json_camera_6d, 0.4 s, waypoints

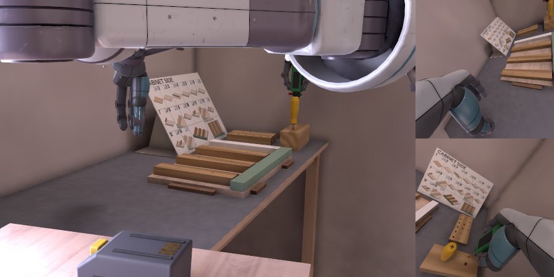R 345 -206 1790, -1 98 22, -81 -14 57, 37, tips 22 29 153, 30 84 154, 6 88 154. L -169 -32 1053, -1 98 21, 38 20 -90, 60, tips 21 -18 154, 29 -98 155, 6 -98 154. Base. Camera 1259, 0 -98 -21
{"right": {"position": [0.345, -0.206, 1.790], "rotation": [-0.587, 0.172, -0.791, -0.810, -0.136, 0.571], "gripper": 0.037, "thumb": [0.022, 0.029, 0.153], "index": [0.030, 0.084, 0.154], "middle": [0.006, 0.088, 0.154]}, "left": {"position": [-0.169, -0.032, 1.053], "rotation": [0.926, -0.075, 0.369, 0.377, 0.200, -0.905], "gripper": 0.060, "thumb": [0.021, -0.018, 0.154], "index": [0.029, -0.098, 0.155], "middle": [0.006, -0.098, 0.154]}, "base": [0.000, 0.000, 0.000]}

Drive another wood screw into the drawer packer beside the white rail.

{"right": {"position": [0.238, -0.202, 1.820], "rotation": [-0.479, 0.201, -0.854, -0.878, -0.103, 0.468], "gripper": 0.023, "thumb": [0.024, 0.062, 0.143], "index": [0.029, 0.061, 0.147], "middle": [0.006, 0.076, 0.150]}, "left": {"position": [-0.170, -0.031, 1.054], "rotation": [0.926, -0.076, 0.369, 0.377, 0.198, -0.905], "gripper": 0.059, "thumb": [0.022, -0.018, 0.154], "index": [0.029, -0.098, 0.155], "middle": [0.006, -0.098, 0.154]}, "base": [0.000, 0.000, 0.000]}
